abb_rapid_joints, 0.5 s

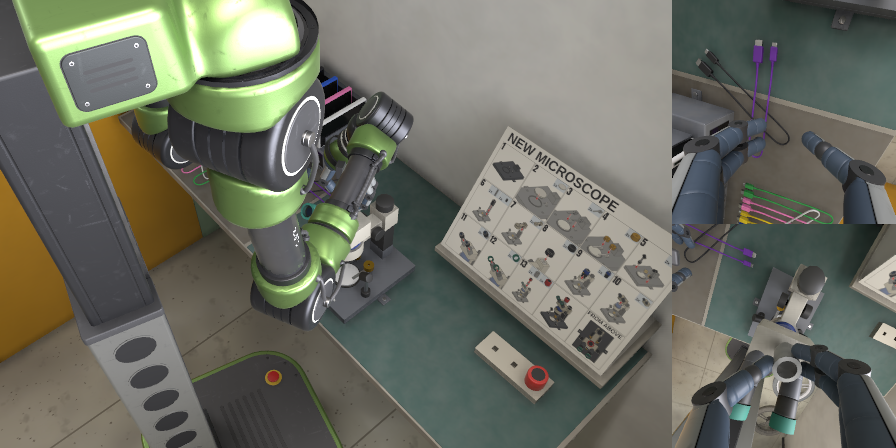R joints -38 2 103 39 -105 94, 348 65 1002, 3 -3 -100, 69 -72 4, 20, tips 0 -18 144, 12 16 146, -12 21 146. L joints 20 -9 86 1 -106 2, 340 314 826, 17 7 -98, -91 -37 -18, 38, tips 0 28 146, 12 -27 146, -12 -27 147. Torso joints 809. Base. Camera -59 -692 1991, 28 56 -78, 89 -45 0
T_ROB_R: MoveAbsJ [-37.8,2.0,102.6,39.1,-105.1,94.4], vmax, fine, tool0;
T_ROB_R: g_MoveTo 19.9;
T_ROB_R: Set_thumb [0.0,-18.3,144.3];
T_ROB_R: Set_index [11.5,16.4,145.6];
T_ROB_R: Set_middle [-11.5,21.0,146.4];
T_ROB_L: MoveAbsJ [19.9,-8.9,85.5,1.0,-106.0,2.0], vmax, fine, tool0;
T_ROB_L: g_MoveTo 38.3;
T_ROB_L: Set_thumb [0.0,28.2,145.6];
T_ROB_L: Set_index [11.5,-27.2,146.2];
T_ROB_L: Set_middle [-11.5,-27.3,146.9];
Set_torso [809.4];
Set_base [0.0,0.0,0.0];

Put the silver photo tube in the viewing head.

T_ROB_R: MoveAbsJ [-37.9,2.2,100.9,38.5,-104.0,93.6], vmax, fine, tool0;
T_ROB_R: g_MoveTo 4.9;
T_ROB_R: Set_thumb [0.0,-7.3,140.8];
T_ROB_R: Set_index [11.5,10.9,144.6];
T_ROB_R: Set_middle [-11.5,6.5,141.4];
T_ROB_L: g_MoveTo 38.0;
T_ROB_L: Set_thumb [0.0,28.1,145.6];
T_ROB_L: Set_index [11.5,-26.8,146.1];
T_ROB_L: Set_middle [-11.5,-27.2,146.9];
